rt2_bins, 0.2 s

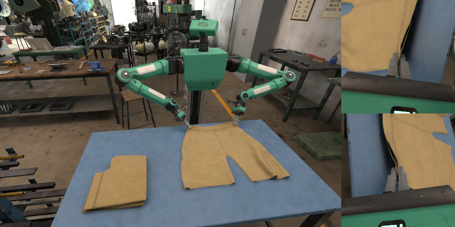R 421 -161 840, 54 58 -61, 75 0 67, 4. L 426 170 843, 52 -36 -77, -83 0 -56, 4. Base. Camera 1361 -388 1564, -84 8 -54, 11 99 -1

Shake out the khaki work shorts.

0 120 128 127 128 128 128 243 120 128 126 128 128 128 243 128 128 128
